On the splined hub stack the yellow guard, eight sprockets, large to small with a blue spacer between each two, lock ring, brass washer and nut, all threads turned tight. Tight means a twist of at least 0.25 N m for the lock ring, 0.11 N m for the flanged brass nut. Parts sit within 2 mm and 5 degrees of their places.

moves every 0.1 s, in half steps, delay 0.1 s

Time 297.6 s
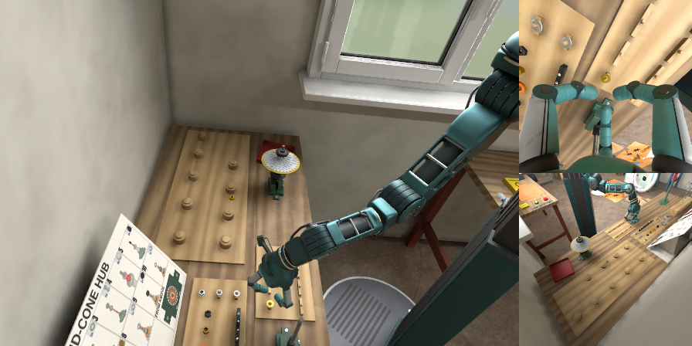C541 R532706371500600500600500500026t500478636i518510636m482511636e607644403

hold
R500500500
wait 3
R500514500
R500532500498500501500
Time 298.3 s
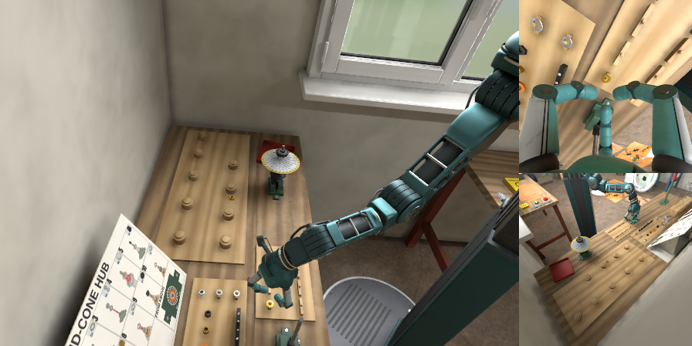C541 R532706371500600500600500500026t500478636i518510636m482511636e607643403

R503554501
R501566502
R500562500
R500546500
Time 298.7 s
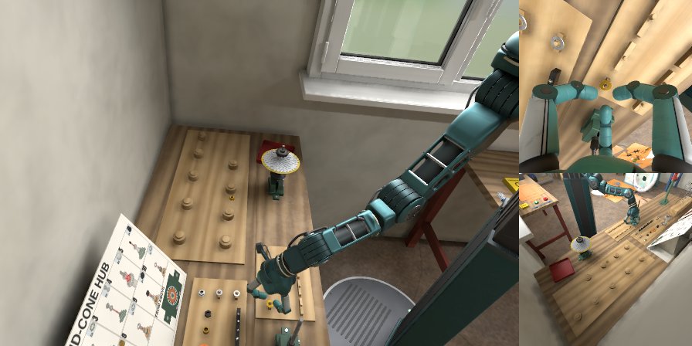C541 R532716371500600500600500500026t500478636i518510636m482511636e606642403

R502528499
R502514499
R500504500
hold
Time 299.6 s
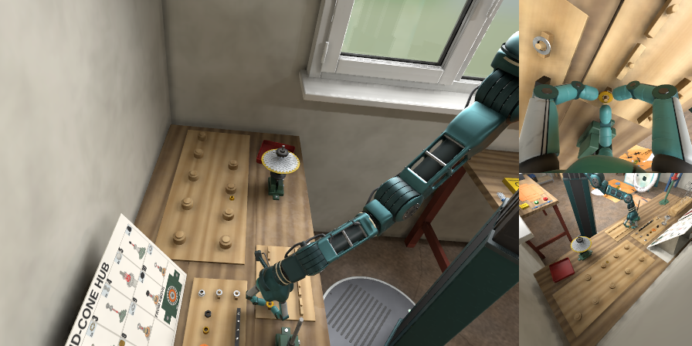C541 R532723371500600499600500500024t500480637i517510636m482510636e603640401

Rt500504500i496498500m504498500
Rt500504500i496498500m504498500
Rt500501500i498499500m501499500
Rt500501498i497498498m503498498
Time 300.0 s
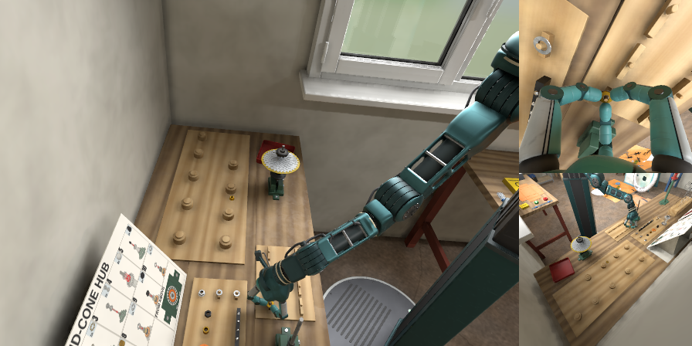C541 R532723371500600499600500500016t500485637i514508637m485508637e603640401

Rt500504496i494496495m506496495
Rt500506495i491495493m509495493
hold
hold
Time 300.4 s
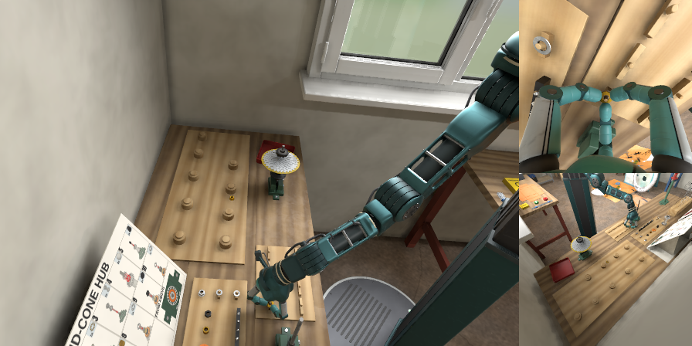C541 R532723371500600499600500500016t500485636i514508637m485508637e603640401

R500490500t500505496
R500476500
R500456504
R501442515500502500500
R503432542500510500500
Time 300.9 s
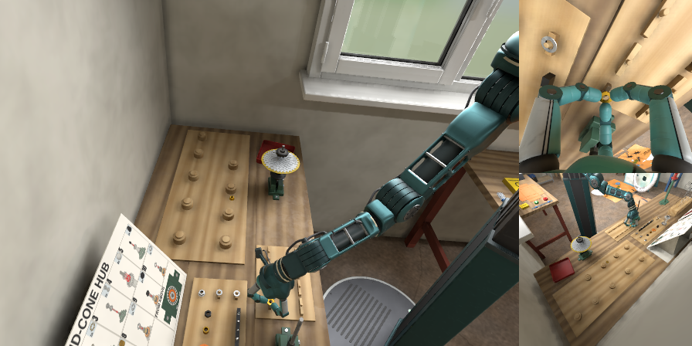C541 R532717372500600499600500500016t500485636i514508637m486508637e607644404

R508434572500516500500
R509444595500520500500
R508456604499522498500
R508462609501524497500
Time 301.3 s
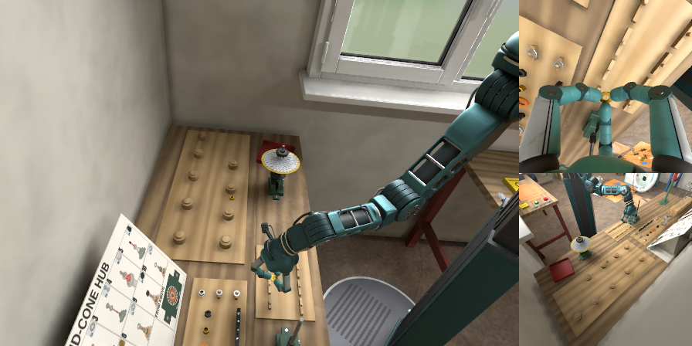C541 R533705384499600499600501490016t500485636i514508637m486508637e612649410

R508464609501526497500
R509464608502526499500
R509464608502526499500
R509462608502528499500
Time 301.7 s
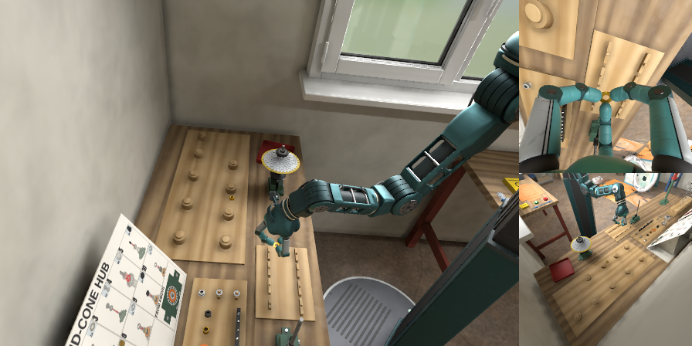C541 R535696409499600499596501471016t500485636i514508637m486508637e615653421

R508462609501528497500
R508464609501528497500
R508462609500528500500
R509462606500528500500
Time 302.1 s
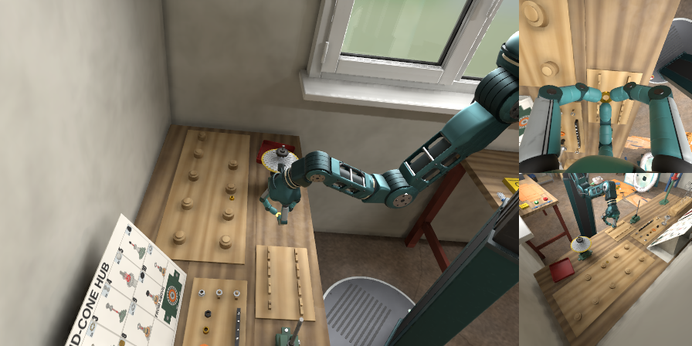C541 R537689431500600499588500452016t500485636i514508637m486508637e615653428

R509462606502528499500
R509462608502528499500
R508462609502528499500t500505498
R508462609502528499500
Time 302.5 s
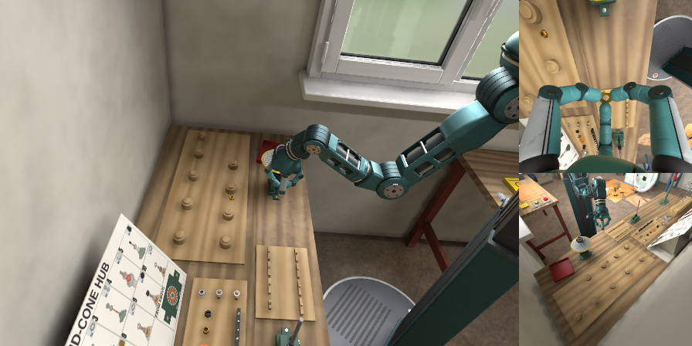C541 R539681454499600499576500435016t500485636i514508637m486508637e611651436

R507462607500526500500
R509464608500526500500
R509466606502526499500
R508472598502524499500
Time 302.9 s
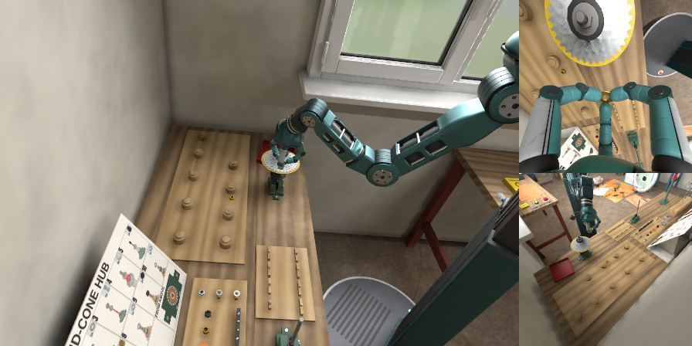C541 R540673476499600499563500422016t500485637i514508637m486508637e607646446

R507480585500520500500
R506490566500514500500
R503496548502510499500
R503498529502506499500
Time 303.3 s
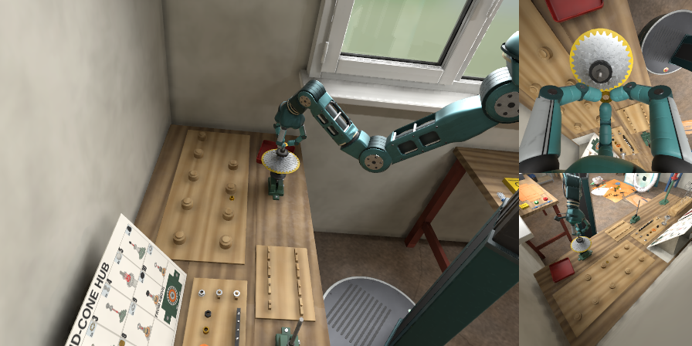C541 R542670492499600499552499415016t500485637i514508637m486508637e604642454

R501500515502504499500
R500500504
hold
hold
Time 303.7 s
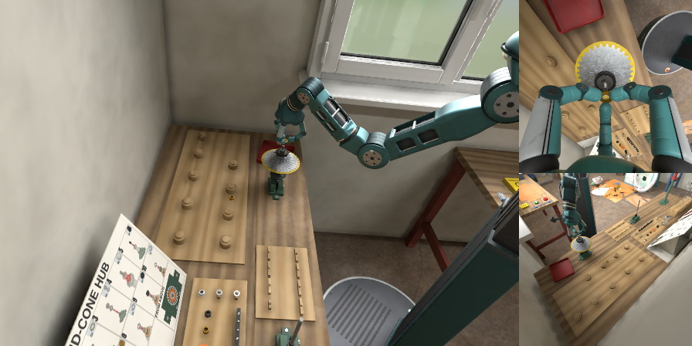C541 R542670495500600500550500413016t500485637i514508637m486508637e604642454

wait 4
R500502500
R500506500
R500510500
R500512500
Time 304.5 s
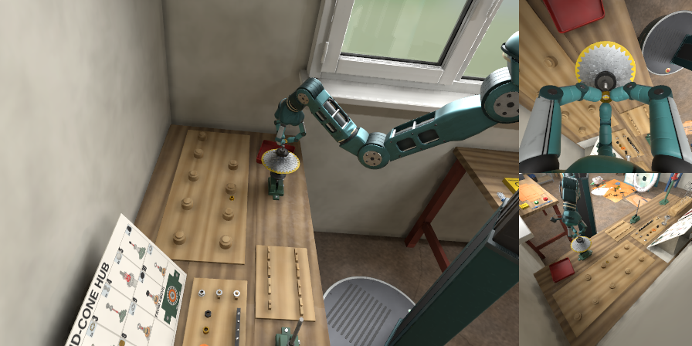C541 R542671495500600500550500413016t500485637i514508637m486508637e604642454

R500514500
R497512499
R497512499
R500512500
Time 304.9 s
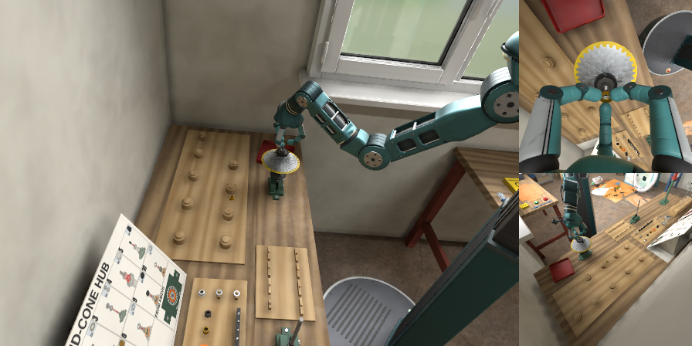C541 R542673495500600500550500413016t500485637i514508637m486508637e605643454

R503510501
R501508502
R500506500
hold
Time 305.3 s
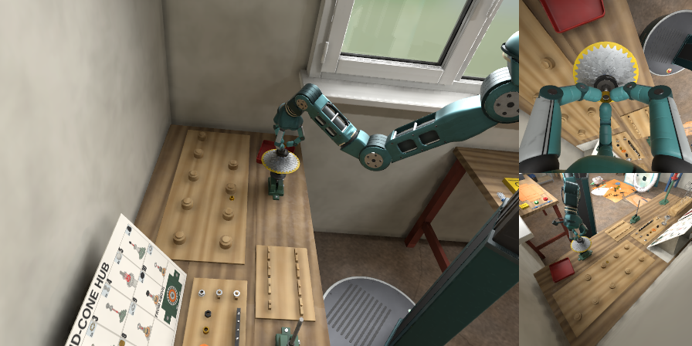C541 R542675495500600500550500413016t500485637i514508637m486508637e605643454

R501500497
R499500498
hold
R497500499
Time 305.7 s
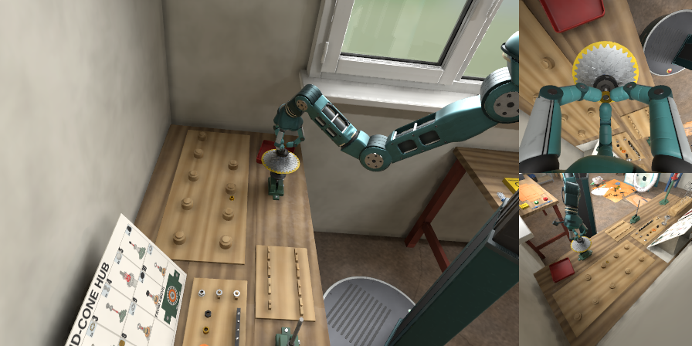C541 R542675495500600500550500413016t500485637i514508637m486508637e605643453

R497500499
R498500501
hold
R499500503
R501500502
hold
R500502500
R500506500
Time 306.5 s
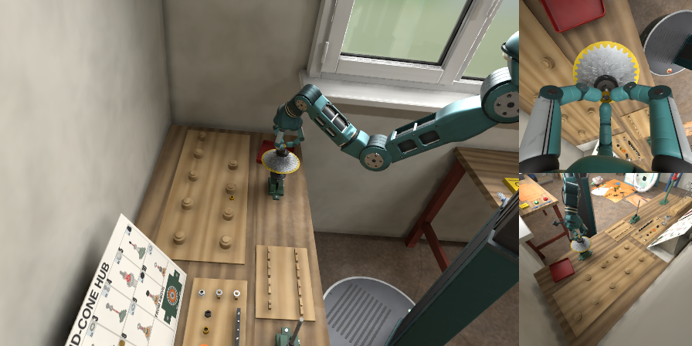C541 R542675495500600500550500413016t500485637i514508637m486508637e605643454

R500510500
R500512500
R500512500
R500512500
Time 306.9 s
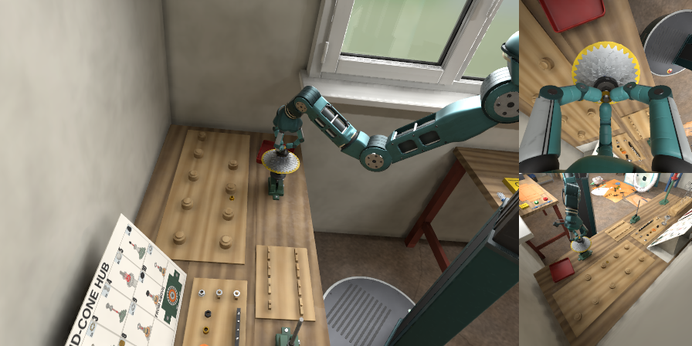C541 R541677495500600500550500413016t500485637i514508637m486508637e606644453

R500512500
R500510500
hold
hold
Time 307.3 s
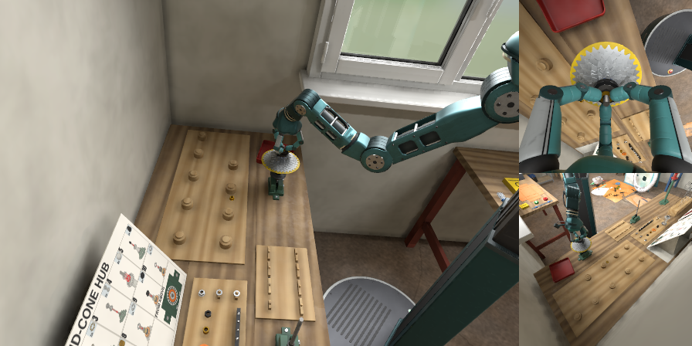C541 R541680495500600500550500413016t500485637i514508637m486508637e606644453

R500500500500502500500t500504497i492495494
R500500500500504500500t500502498i496498497m504498497
R500498500500502500500t500499500i501500500m499500500
R500498500500498500500
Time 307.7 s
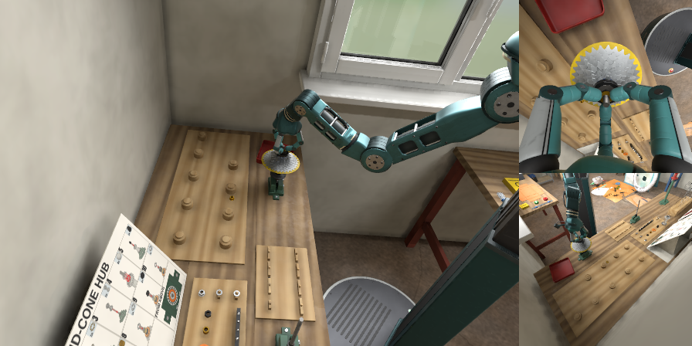C541 R542680495500600500549500413016t500485637i514508636m485508636e606644453

Rt500498500i502501500m498501500
R500498500500502500500t500496500i503502500m497502500
R500494500500502500500t500494500i504502500m496502500
R499486498500498500500
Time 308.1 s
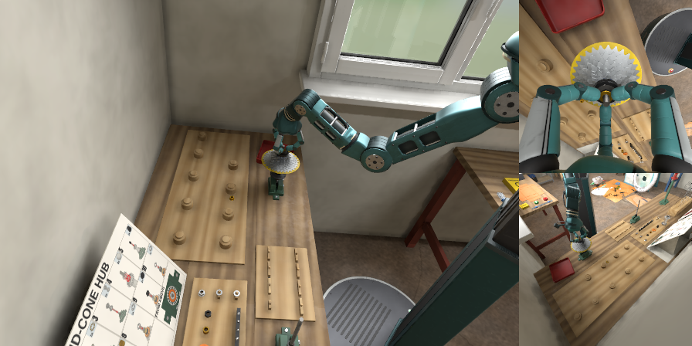C541 R541679495500600500548500413023t500480637i517510636m483510636e606644453

R500476500
R500472500
R500482500
hold
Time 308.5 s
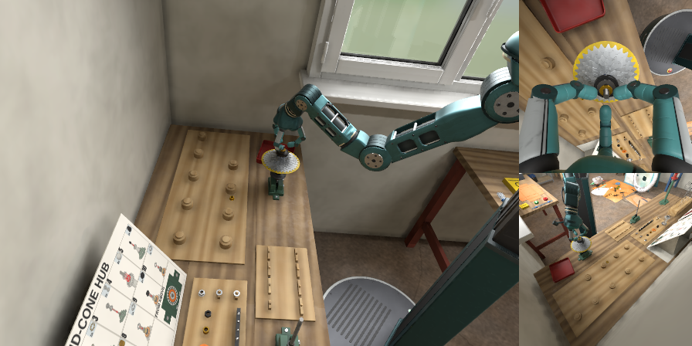C541 R541674495500600500550500413027t500478637i519511637m481511637e605643454

R500500500
hold
R500498500t500501500
R500490500
R500480500
R500466500500498500500
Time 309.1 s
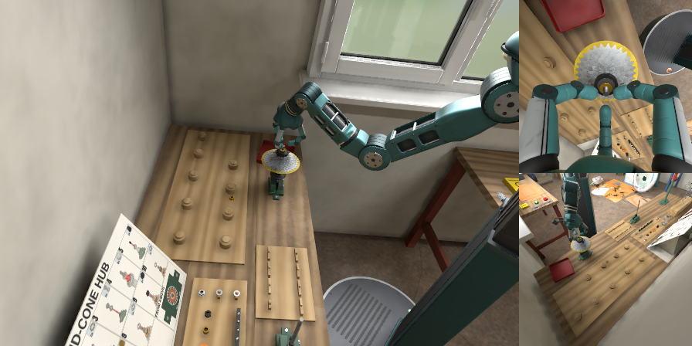C541 R541673495500600500550500413027t500479637i519511637m481511637e605643454

R502460499500496500500
R501466502500494500500
R501478502500492500500
hold
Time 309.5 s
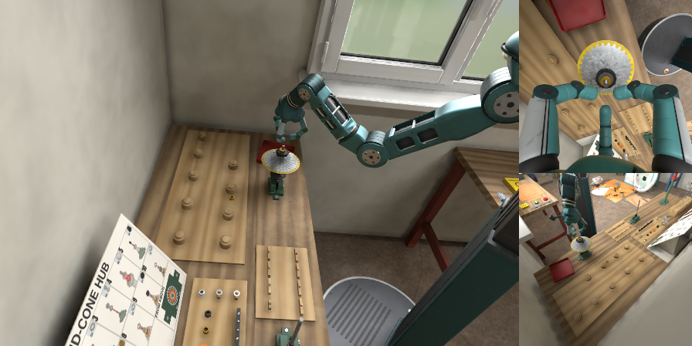C541 R542666495500600500553500415027t500479637i519511637m481511637e603641455

hold
R500500500500498500500
hold
hold
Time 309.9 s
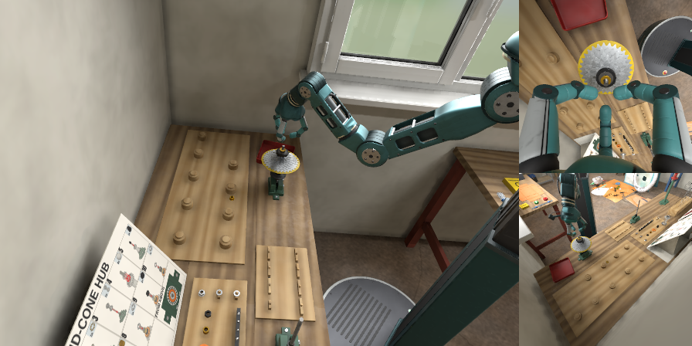C541 R542665495500600500555500416027t500479637i519511637m481511637e603641455

hold
B503500500
B512500500
B525500500
B538500501
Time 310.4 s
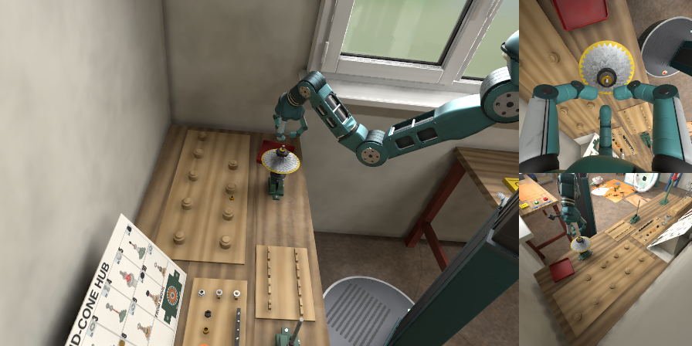C541 R540665497499600500555501416027t500479637i519511637m481511637e599641458

B549500501
B558500501
B565500500
B568500501
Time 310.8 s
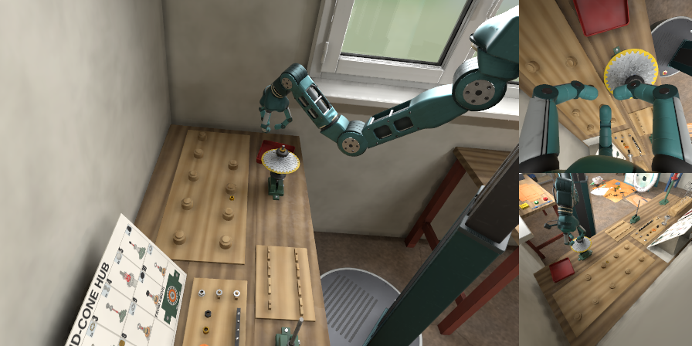C541 R524665511500600500555500416027t500479637i519511637m481511637e582641473

B566500501
B563500501
B557500500
B548500500
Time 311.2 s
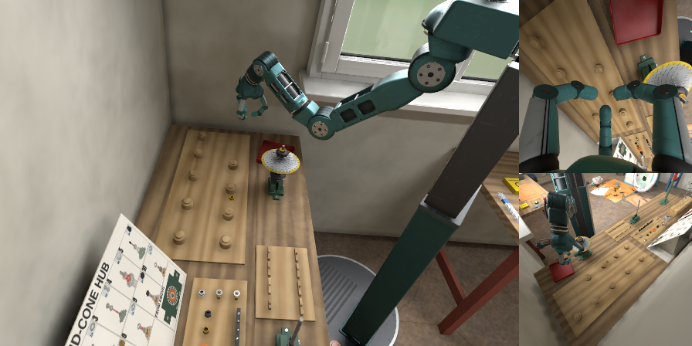C541 R503666529500600500555500416027t500479637i519511637m481511637e562641491

B536500500
B523500500
B510500500
hold
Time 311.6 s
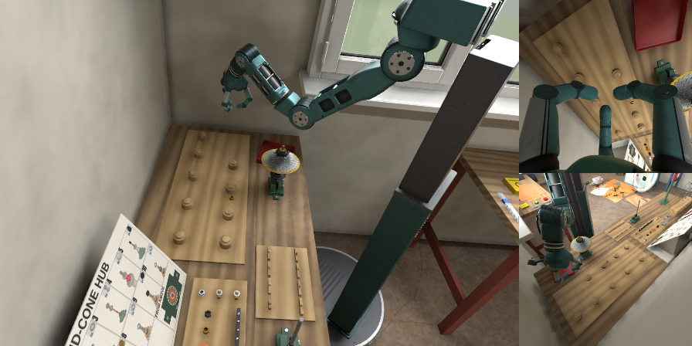C541 R493666538500600500555500416027t500479637i519511637m481511637e555641497

hold
hold
hold
hold
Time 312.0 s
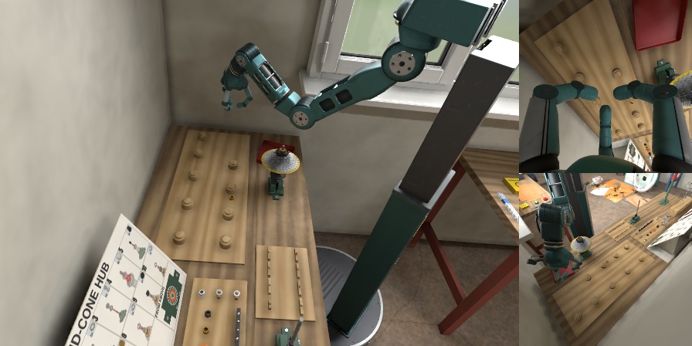C541 R493665537499600500555500416027t500479637i519511637m481511637e554641498

R500510489500496500500
R504518471499492498500
R507528450499486498500
R507538435500482500500
